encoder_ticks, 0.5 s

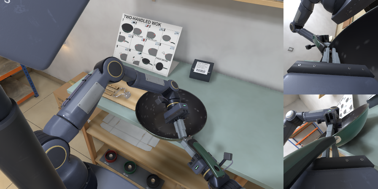R joints 64 63 36 120 62 45 40, 419 -121 68, 44 90 2, 76 -36 -53, 7. L joints -4 75 18 60 25 89 -5, 438 -97 84, -71 -64 -29, -13 53 -84, 8. Torso joints 526. Base. Camera -63 -209 746, 63 39 -67, 52 -85 0
2780,2767,2460,3410,2750,2557,2504,7,2002,2904,2248,2735,2337,3064,1996,8,526,0,0,2048

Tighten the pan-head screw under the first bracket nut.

2835,2791,2528,3461,2825,2448,2274,4,2011,2907,2289,2739,2281,3050,1799,6,526,0,0,2048
